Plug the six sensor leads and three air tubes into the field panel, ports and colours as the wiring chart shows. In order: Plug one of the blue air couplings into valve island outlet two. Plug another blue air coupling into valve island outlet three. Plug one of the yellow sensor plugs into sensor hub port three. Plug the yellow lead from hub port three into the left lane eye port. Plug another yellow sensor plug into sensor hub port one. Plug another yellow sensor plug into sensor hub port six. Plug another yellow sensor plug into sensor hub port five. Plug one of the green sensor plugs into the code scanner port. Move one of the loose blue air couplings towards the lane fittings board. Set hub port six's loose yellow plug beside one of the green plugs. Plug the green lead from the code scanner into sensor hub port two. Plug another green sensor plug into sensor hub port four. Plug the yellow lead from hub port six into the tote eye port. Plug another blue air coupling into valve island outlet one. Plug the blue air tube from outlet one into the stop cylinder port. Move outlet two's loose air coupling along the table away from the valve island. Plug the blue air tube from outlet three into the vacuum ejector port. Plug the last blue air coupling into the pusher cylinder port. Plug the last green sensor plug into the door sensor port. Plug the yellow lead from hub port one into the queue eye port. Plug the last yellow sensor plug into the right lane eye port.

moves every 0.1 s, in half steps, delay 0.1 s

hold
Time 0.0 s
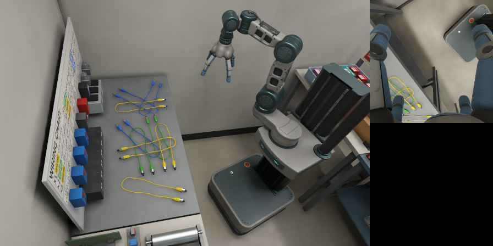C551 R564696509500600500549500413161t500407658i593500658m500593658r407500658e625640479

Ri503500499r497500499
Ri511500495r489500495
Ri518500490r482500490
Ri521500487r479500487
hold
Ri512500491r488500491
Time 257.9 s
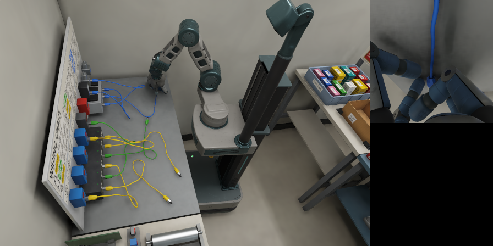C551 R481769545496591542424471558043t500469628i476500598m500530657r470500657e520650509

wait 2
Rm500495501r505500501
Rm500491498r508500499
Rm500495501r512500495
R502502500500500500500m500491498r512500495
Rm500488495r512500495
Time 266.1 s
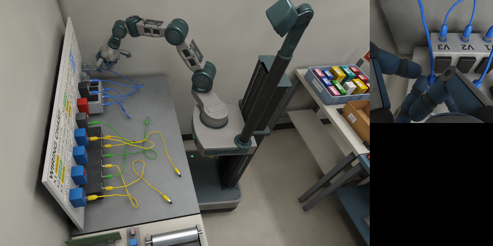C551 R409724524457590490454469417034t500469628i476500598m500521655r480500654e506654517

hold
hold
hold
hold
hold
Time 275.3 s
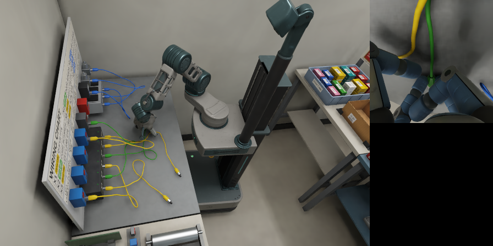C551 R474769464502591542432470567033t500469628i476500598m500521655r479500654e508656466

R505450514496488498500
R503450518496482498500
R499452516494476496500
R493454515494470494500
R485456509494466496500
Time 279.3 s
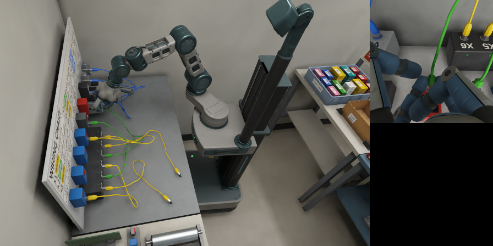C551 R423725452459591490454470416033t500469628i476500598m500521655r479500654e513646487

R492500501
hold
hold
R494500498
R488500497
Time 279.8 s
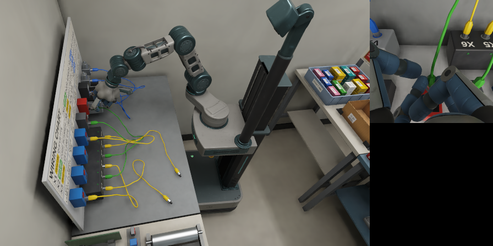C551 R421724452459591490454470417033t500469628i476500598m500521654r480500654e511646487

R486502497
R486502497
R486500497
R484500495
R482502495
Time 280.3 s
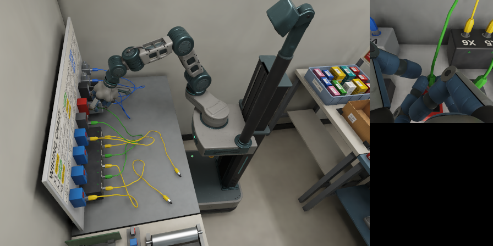C551 R420724452459591490454470416033t500469628i476500598m500520654r480500653e510647486

R482502495
hold
hold
R492500499
R498500500
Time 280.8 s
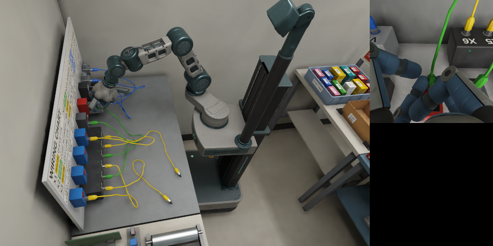C551 R419724452459591490454470416033t500469628i476500598m500520654r480500653e509647486

R500500500
hold
hold
Rm500505499r495500499
hold
Rm500505499r495500499
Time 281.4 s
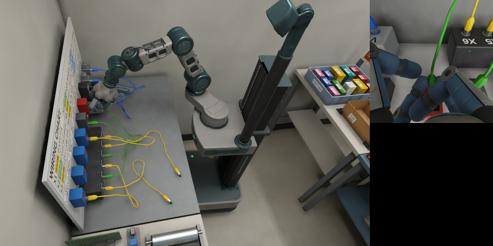C551 R419724452459591490454470417035t500469628i476500598m500523654r478500653e510647486

Rm500505499r495500499
Rm500507502r492500502
Rm500504503r496500503
Rm500500502r500500502
Rm500499502r502500502
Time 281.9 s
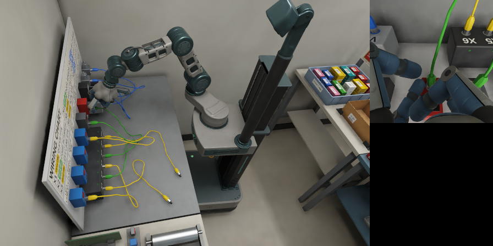C551 R419724452459591490454470417043t500469628i476500598m500530655r470500654e510647486

Rm500501502r500500502
Rm500501502r499500502
hold
Rr499500501
R502498500500498500500
R516484493502496500500
R531468486502492498500
R550466470506482496500
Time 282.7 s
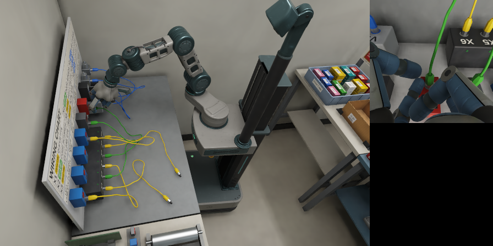C551 R421722450459591490456471415043t500469628i476500598m500530658r469500657e511646486

R563478457508472493500
R570494447511464491500
R572504443511456489500
R572510439511452489500
R570510439509450489500
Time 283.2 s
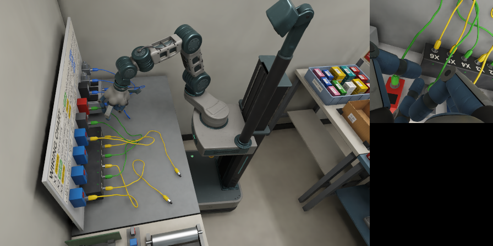C551 R439719438469594486483480403043t500469628i476500598m500530658r469500657e518643486

R570510439509448489500
R568510439507448489500
R568510437505448490500
R566512435503448490500
R564516433501448490500
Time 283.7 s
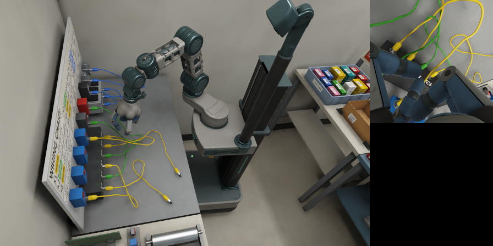C551 R460722419487597482534487407043t500469628i476500598m500530658r469500657e518643481

R562518434499448490500
R561522432497448492500
R559528432495448492500
R557530430495448492500
R555532428493448492500
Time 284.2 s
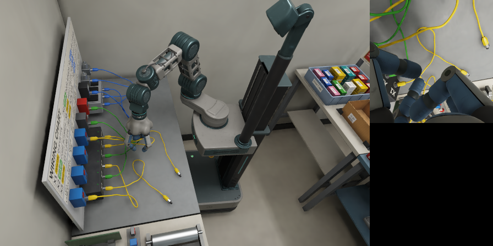C551 R476728402502598479570483430043t500469628i476500598m500530658r469500657e515644473

R555532426489448493500
R555532426490450495500e479528451
R551536426488450495500e476532446
R549542424486450495500
R541556427484452495500
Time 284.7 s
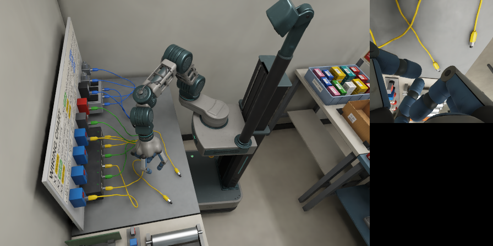C551 R491737382519595476593475473043t500469628i476500598m500530658r469500657e508650459

R534566435484454495500
R525566452486462495500
R514560467488472497500
R505542482490482499500
R501522492494490498500
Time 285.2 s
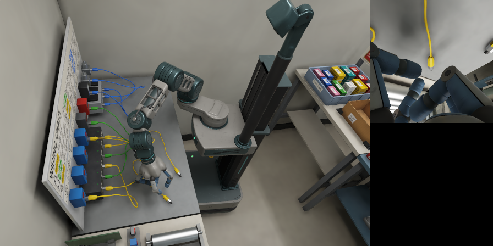C551 R499754368532591474595470510043t500469628i476500598m500530658r469500657e501661443

R500508496496496500500
hold
hold
hold
R506518498500502500500
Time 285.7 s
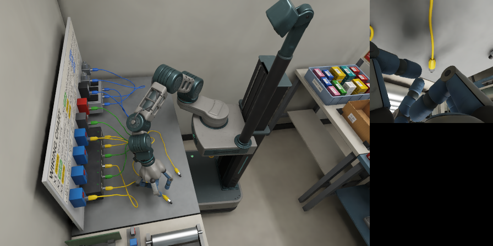C551 R499755367532591473595470514043t500469628i476500598m500530658r469500657e500663442

R512538495502504500500
R514548493502504500500
R512550493500504500500
R508540495
R504524498
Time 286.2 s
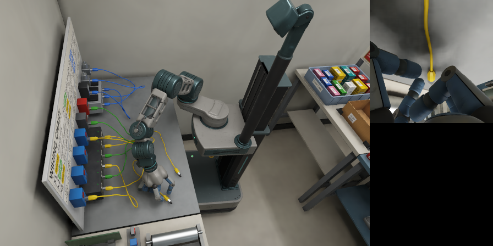C551 R502766366532591473595470511043t500469628i476500598m500530658r469500657e500666438

R502512498
R502506498
R500504500
hold
hold
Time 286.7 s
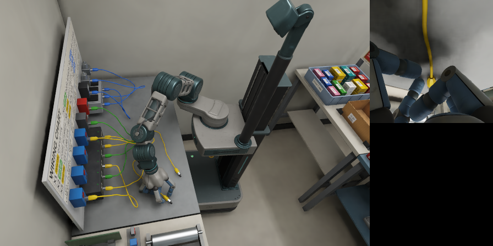C551 R502769366532591472595470511043t500469628i476500598m500530658r469500657e500668437

hold
Rm500495501r505500501
Rm500488495r512500495
Rm500488495r512500495
Rm500488495r512500495
Rm500488494r512500494
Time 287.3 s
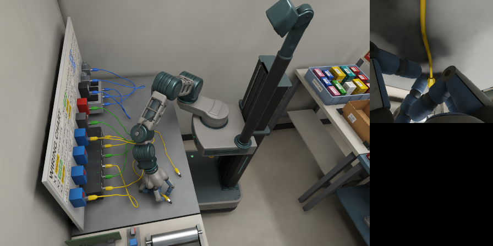C551 R502769366532591472595470511034t500469628i476500598m500522655r478500655e500668437

Rm500488494
hold
Rm500489495
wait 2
R498480502502504500500
R496460504502508500500
R494450504504514502500
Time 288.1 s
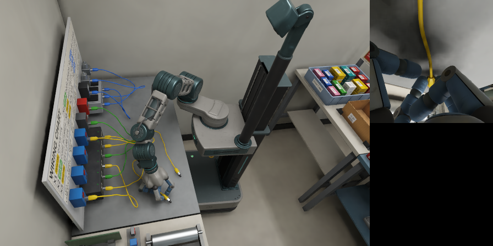C551 R502766366531591472595470509033t500469628i476500598m500521654r479500654e500667437

R492450507508520501500
R489452509512528501500
R487452511512532501500
R485452513512534503500
R483454513512536503500
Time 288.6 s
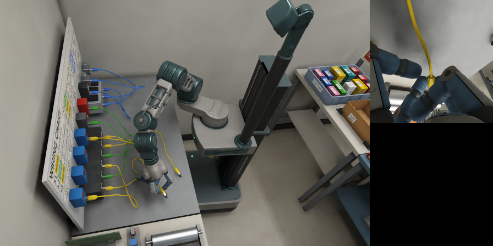C551 R498753368523594473595472483033t500469628i476500598m500521654r479500654e504659443

R481456513510536503500
R479458515510536503500
R479460517508536503500
R479462517508536503500
R477462520508536505500
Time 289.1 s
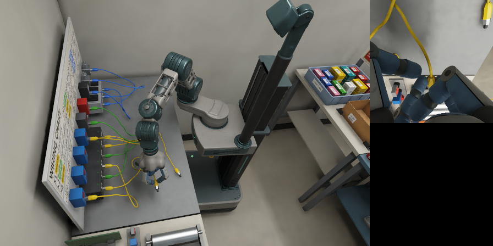C551 R493741373511596476584477450033t500469628i476500598m500521654r479500654e509652450

R475464518506536506500
R475466520504536504500
R475466520504536504500
R473468520504538506500
R473468518504538506500
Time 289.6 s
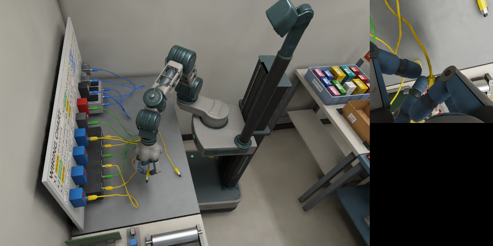C551 R485732378500598478562483423033t500469628i476500598m500521654r479500654e512648455

R471470518502536506500
R469472518502536506500
R469476518500538506500e507500512
R467478516498538506500e507500510
R465480518499538508500e504498502
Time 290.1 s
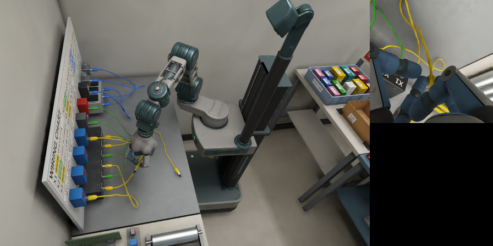C551 R477724383488598482532487406033t500469628i476500598m500521654r479500654e515646459

R463484515499536508500e502498500
R461490513499536508500e500502496
R459494513497536508500
R459500511495536508500
R457504509495538508500
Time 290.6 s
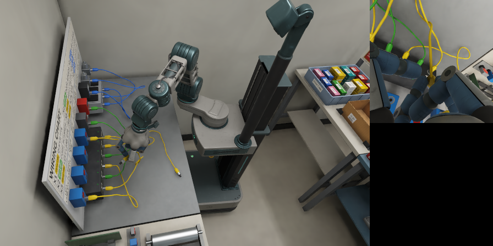C551 R466721387476596485499485401033t500469628i476500598m500521654r479500654e515646459

R454508507495538508500
R454508505493536509500
R456508503491534509500
R454508499491534509500
R454508497493532509500
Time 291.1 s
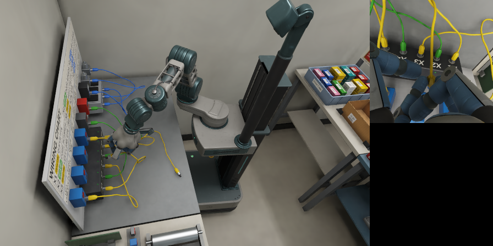C551 R454723389465593489467477408033t500469628i476500598m500521654r479500654e513648455

R452508495493528509500
R450504496494520506500
R451502493496512504500
R463502493
R480500495498502502500
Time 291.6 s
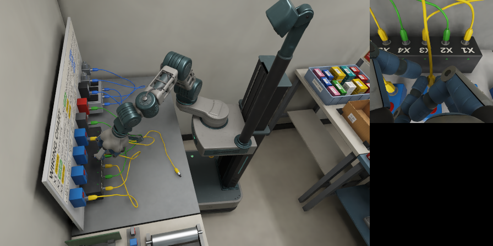C551 R440724387458591492451471418033t500469628i476500598m500521654r479500654e507652448

R492498499
hold
hold
hold
hold
